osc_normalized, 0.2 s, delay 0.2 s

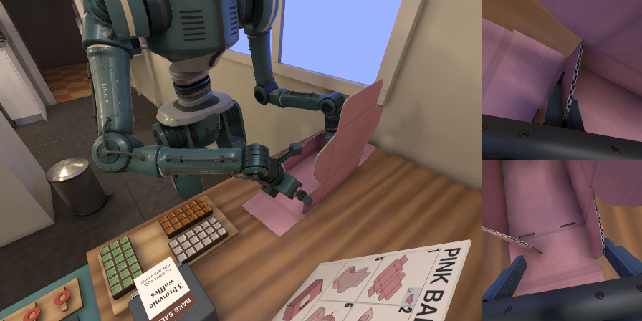R 432 2 56, 7 62 -78, 100 -4 6, 110. L 433 292 18, 35 10 -93, 27 -96 0, 3. Base. Camera 695 -396 514, -62 51 -60, 65 76 -3

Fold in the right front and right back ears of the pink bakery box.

[-0.002, 0.200, -0.032, -0.227, 0.002, 0.009, -0.52, 0.000, 0.000, 0.000, 0.000, 0.000, 0.000, 0.92, 0.000, 0.000, 0.000]
